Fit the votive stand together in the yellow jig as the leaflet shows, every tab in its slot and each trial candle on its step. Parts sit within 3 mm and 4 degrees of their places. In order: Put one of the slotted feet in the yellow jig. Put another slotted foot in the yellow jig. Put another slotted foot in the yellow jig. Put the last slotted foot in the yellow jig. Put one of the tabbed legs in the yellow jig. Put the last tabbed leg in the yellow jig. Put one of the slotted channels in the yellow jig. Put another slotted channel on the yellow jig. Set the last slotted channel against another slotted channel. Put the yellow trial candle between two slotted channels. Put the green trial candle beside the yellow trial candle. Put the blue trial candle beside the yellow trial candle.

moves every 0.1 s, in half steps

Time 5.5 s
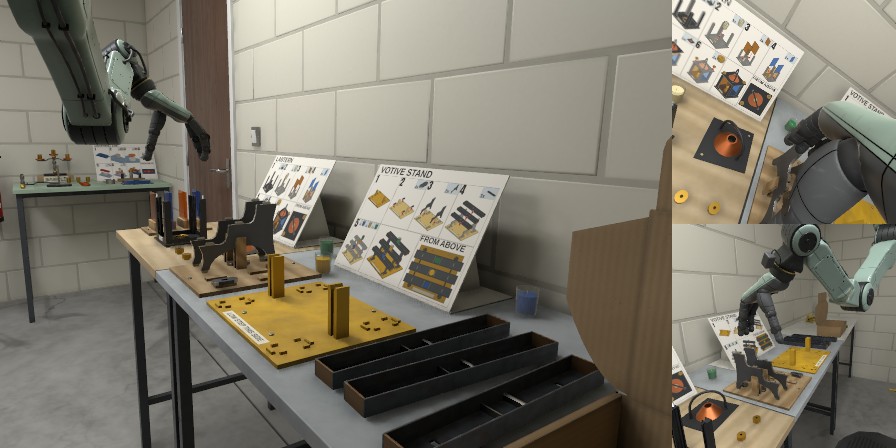C510 R391516572500600500592500538115t519487648i527625649m505626650r484626645e385495481

hold
Rt508504502i500504499m500501500
Rt544531501i502518492m500511498r500505499
Rt569567485i505534480m500527495r498514495
Rt562597460i506540471m500541486r496535482
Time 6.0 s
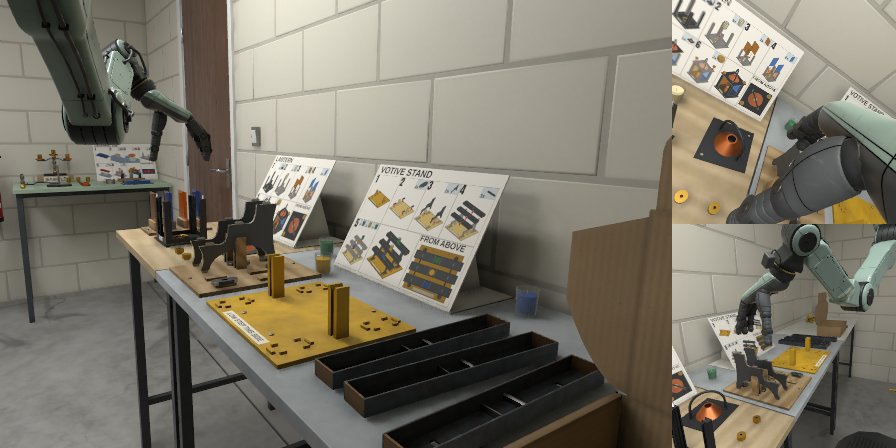C510 R391516572500600500592500538106t562514648i529642642m505638648r483632644e385495481

Rt515604444i505529476m501544476r495535480
Rt481577454m501525483r496529479
Ri501506493m501512489r497515486
Rt486512494i501504496m500506493
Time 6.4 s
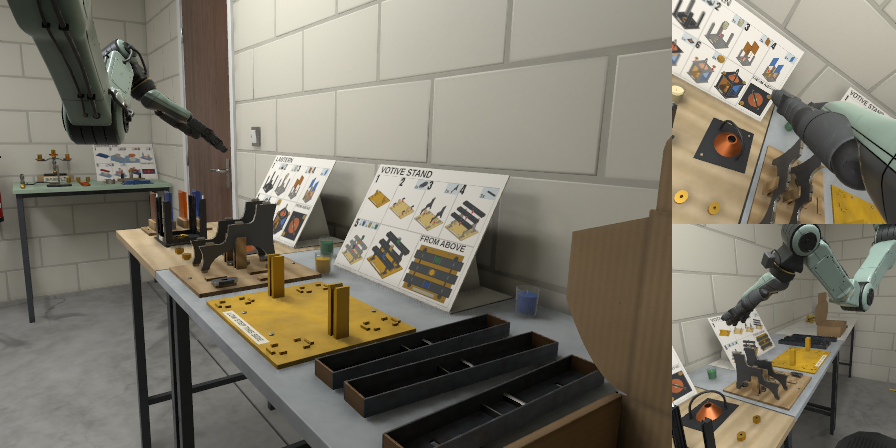C510 R391516572500600500593500538033t576621590i534668620m506678627r478670620e385495481

Rt493504499i501504496
R506504499502500500500
R513510496504500503500i500503496
R519518494507504507500i500501498
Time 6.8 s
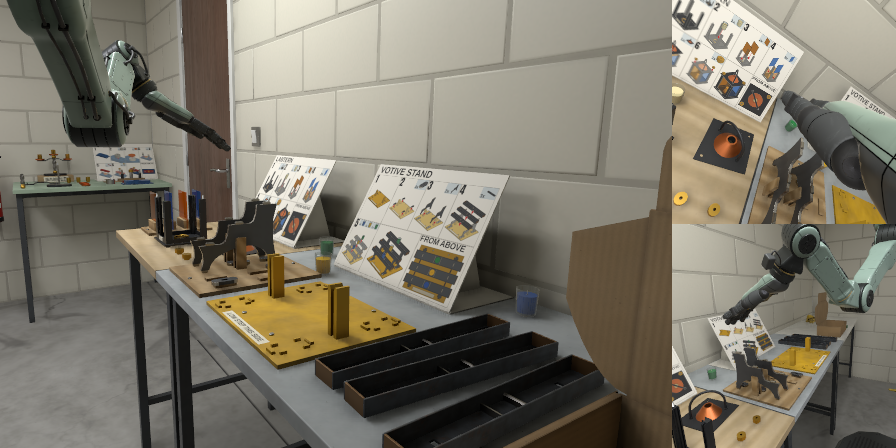C510 R393517571499600501593500538034t569624589i535672616m506683622r477673617e386497480

R519524494512510514500t500500499
R517524494514518518500t500500499
R515522494514522520500t499500500
R511520495511524522500
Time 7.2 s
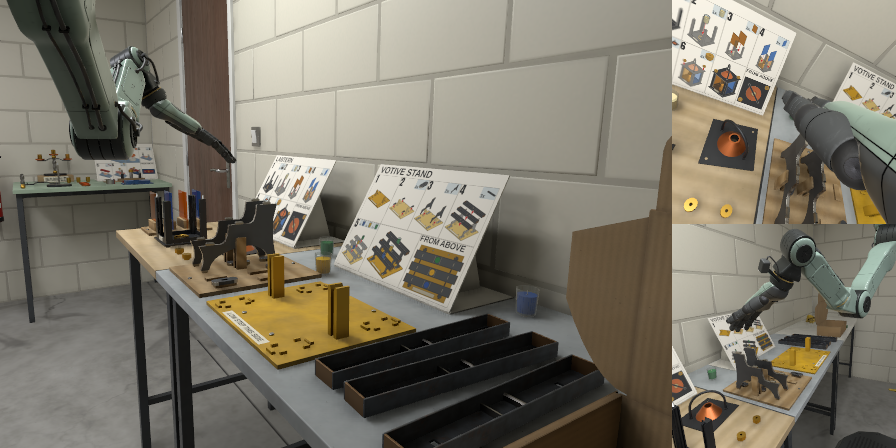C510 R396522571488598512596509527034t569624588i535672615m506683622r477673617e391503476

R509518495511524522500t500500501i500500501
R509516493511524522500
R509516493510526519500
R509516493510526519500i500501499
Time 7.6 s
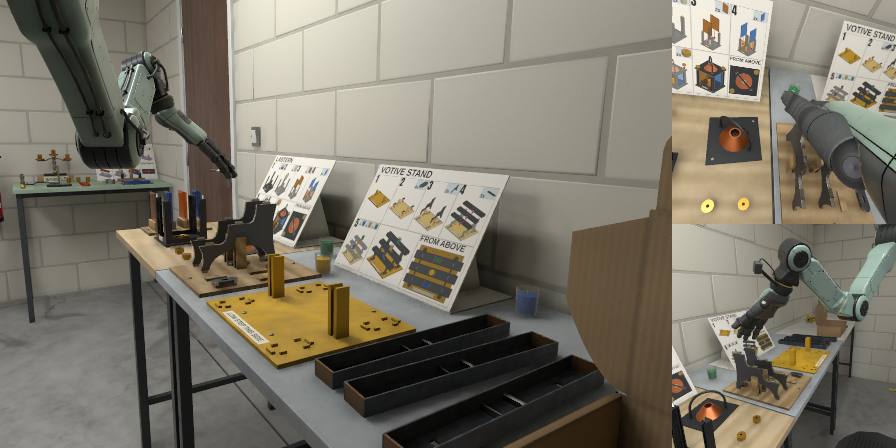C510 R397526570476594524597523509034t569624589i535672616m506683622r477673617e395506474

R505518491510526519500t501500500i500502498
R503518490510526519500
R503516490510528519500t499500500
R504516488508528519500t496501500
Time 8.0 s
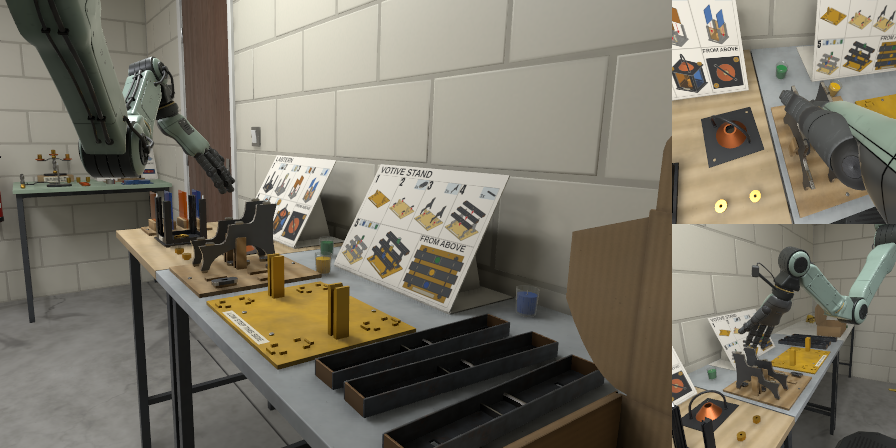C510 R398529569468587538592537491036t571623589i534673615m506683622r477673617e397510470

R502516488508526519500t496502500
R498516488507526521500t494503500
R496516485507526521500t498501500
R496514485508526519500t501500500
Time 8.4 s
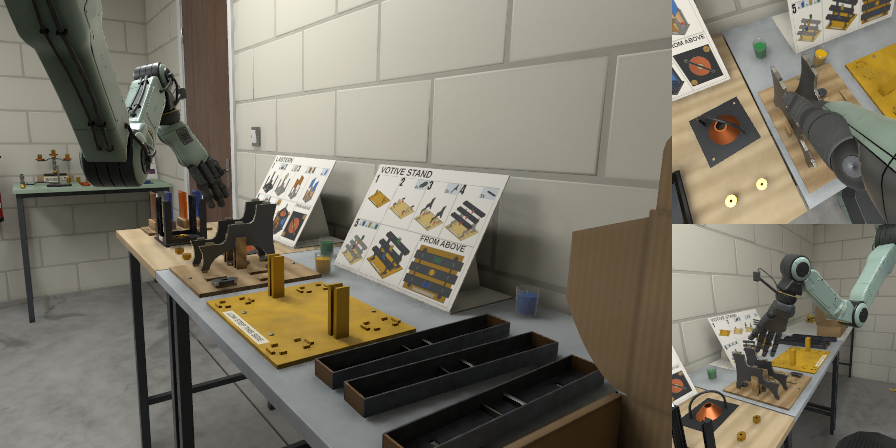C510 R397533566464579550582552476034t567625589i534673615m506683622r477673617e400514466

R494514483508526519500t502499500
R494514483508526519500
R492514485510526519500t501500500
R492516485512526520500t499500500
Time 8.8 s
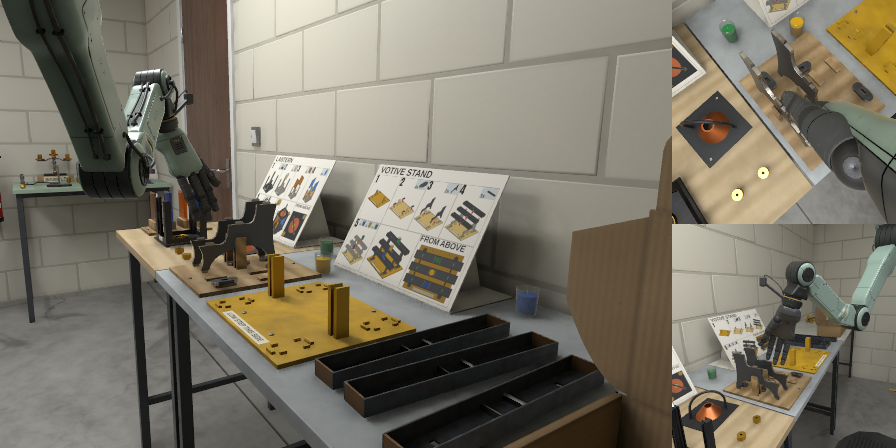C510 R396536563465570563566566464035t569624589i534673615m506683622r477673617e401519461

R492518485512528518500
R494518487512526516500t501500500
R493518489513522512500t499501500
R495516493511518508500t498501500
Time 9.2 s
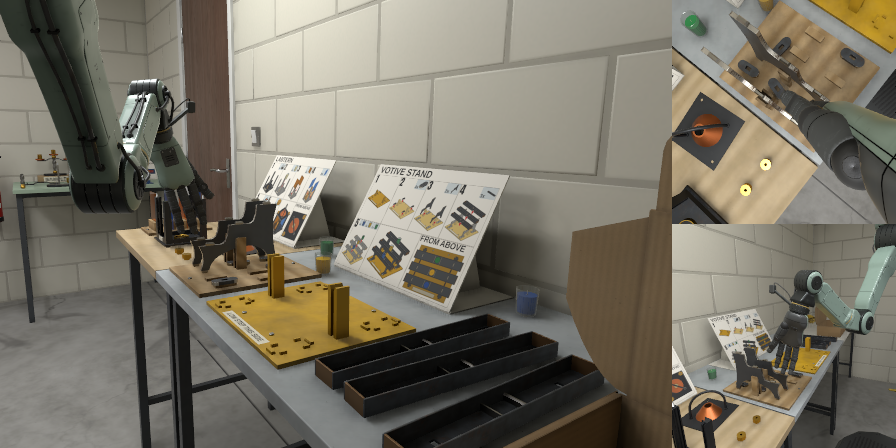C510 R394539561471559575550576460035t570624589i534673615m506683622r477673617e401524453

R499510496507512505500t500500499
R498506498504506503500t498501500
hold
R500500500
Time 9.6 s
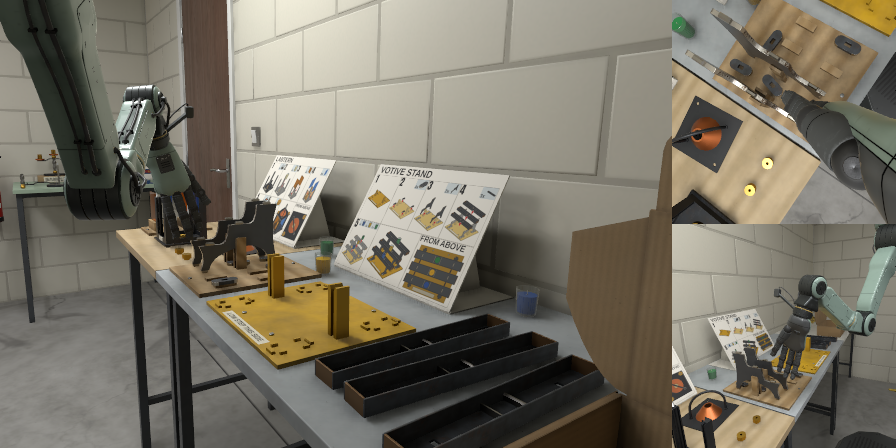C510 R394541561475555579546579459034t569624589i534673615m506683622r477673617e401525450

Rt499500500
Rt501500500
Rt500499500
Rt500500501
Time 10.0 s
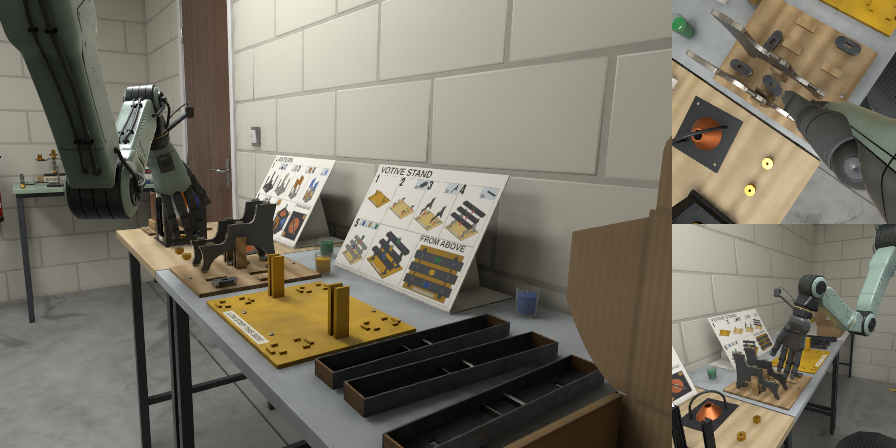C510 R394541561475555579546579459035t569624589i534673615m506683622r477673617e401525450

R508498503
R519496511
R538506519
R559524530t500500499
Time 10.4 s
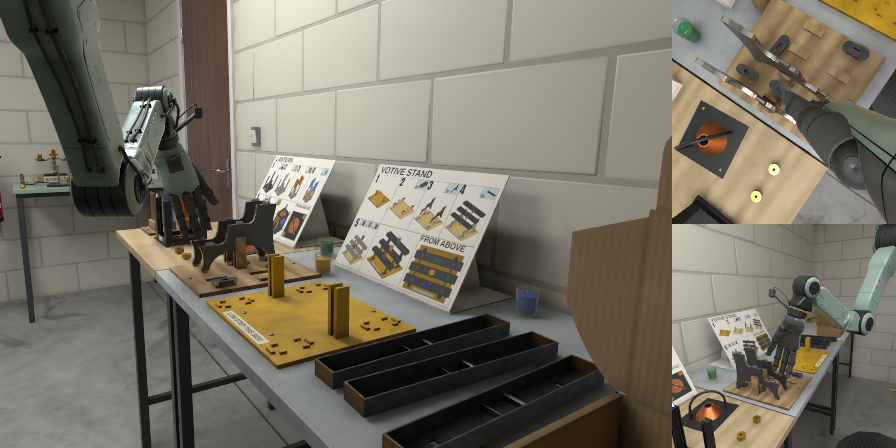C510 R400542564474556579546579460035t569624590i534673615m506683622r477673617e403524452

R570536535
R574540538
R569540539
R564538537
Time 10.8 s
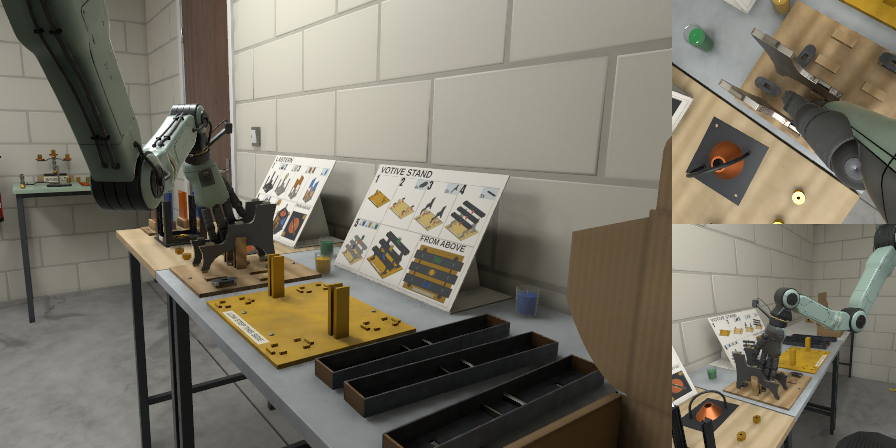C510 R416551573474555579546579460035t569624589i534673615m506683622r477673617e409522456

R545538526
R522536513
R506530503
R500522498
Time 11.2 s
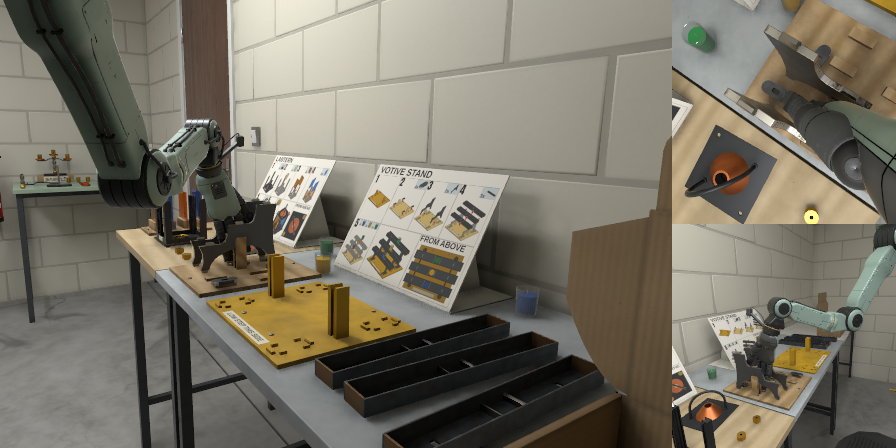C510 R421558576474555579546579460035t569624589i534673615m506683622r477673617e411521457

R489510492
R474506484m500500501
R463504477
R456502470500500502500m498500500
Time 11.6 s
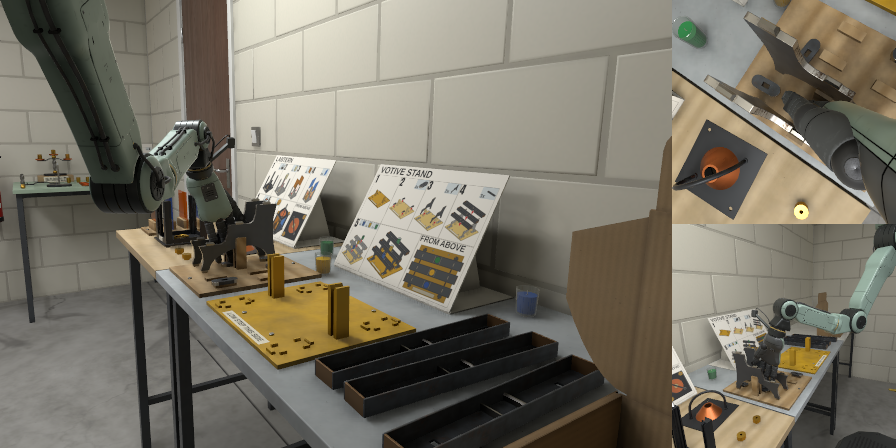C510 R415559572475556579547578459035t569624589i534673615m508683623r477673617e409523454

R454502466m497501499
R452502465m496502498
R454502466m496501498
R454502466m496502497
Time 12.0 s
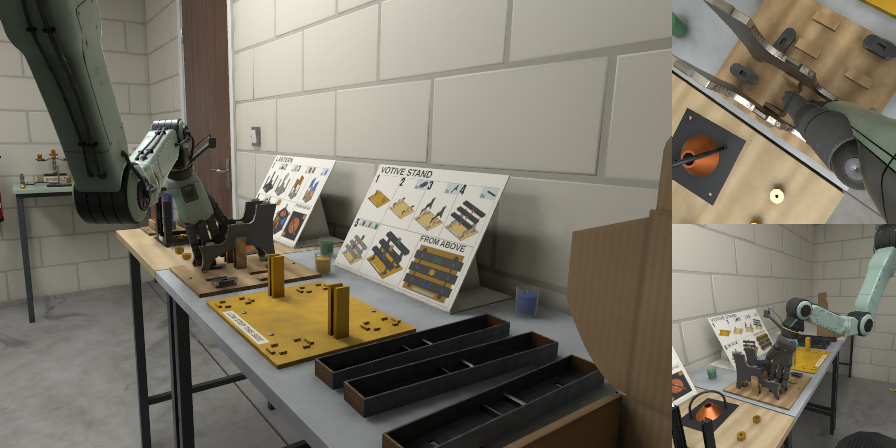C510 R405558564475556579546578459035t569624589i534673615m507684622r477673617e406527448

R454502466
R454502464m497501499
R454502464m497499500
R454502466m497499501
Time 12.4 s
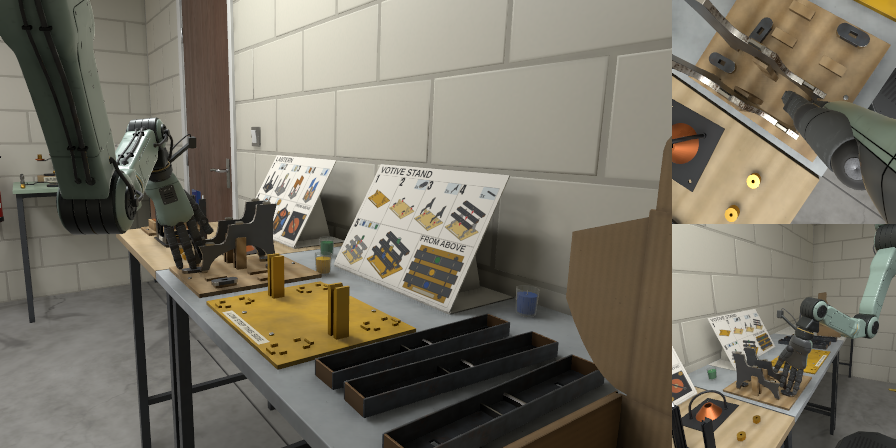C510 R395558557475556579546578459035t569624589i534673615m505684621r477673617e402530442

R461502473
R474502482m498499501
R487490490m498500500
R494472497
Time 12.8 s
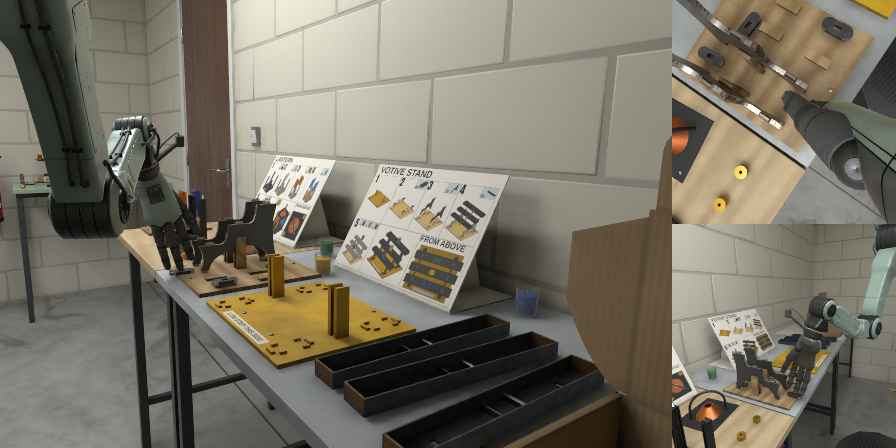C510 R390557553475556579546579459035t569624589i534673615m503683622r477673617e401531439

R483462492m501501500
R463462477m502500500
R440472464
R421482457
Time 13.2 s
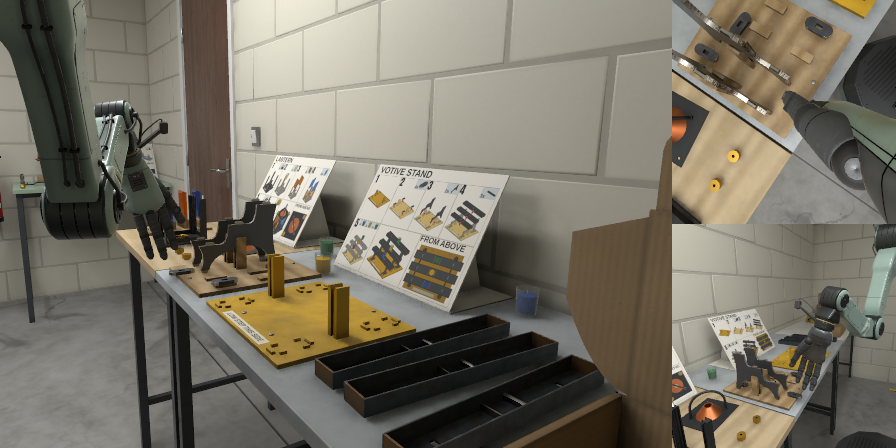C510 R380550547474556579546579459035t569624589i534673615m505683622r477673617e398531438

R426496464m501500500
R449512475
R474516486
R493508495
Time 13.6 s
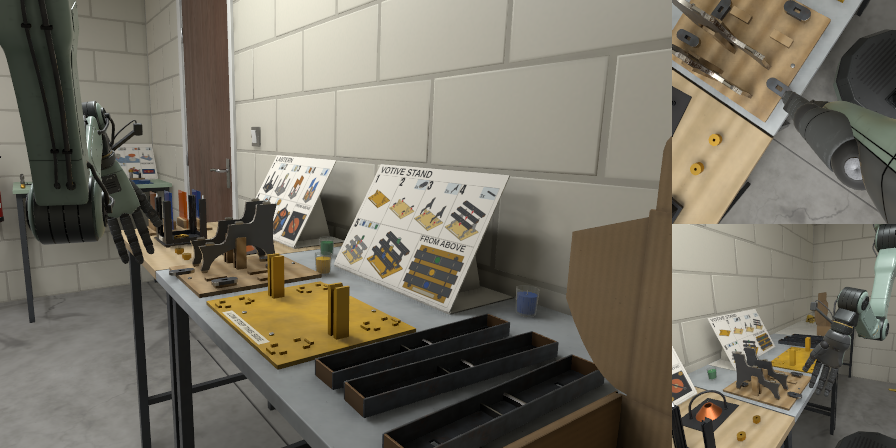C510 R370551543475556579546579459035t569624589i534673615m506684622r477673617e394532435

hold
R500500500
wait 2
Ri500499500
Rt505497502i499497504m500498502
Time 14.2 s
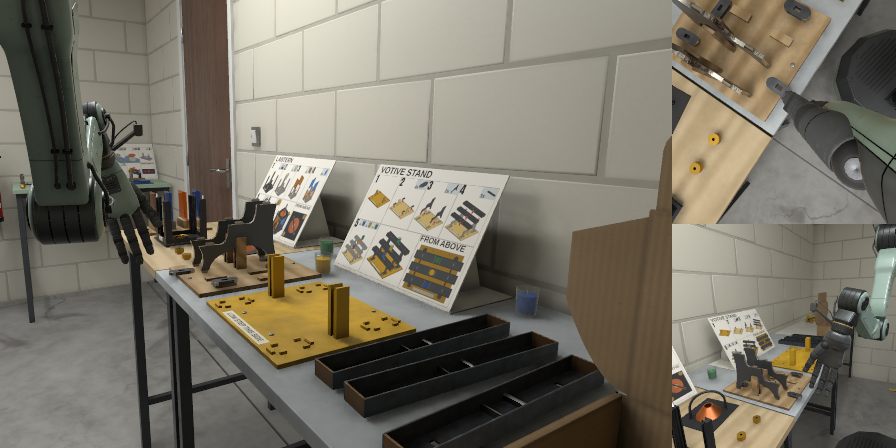C510 R370551543474556579546579459035t569624589i534672616m506684622r477673617e395532435

Rt523475516i494486514m499474520r501487512
Rt524441538i489474522m499410524r503438527
Rt496409553i488463525m501378483r507390502
Rt443393546i491473516m503402447r508394455
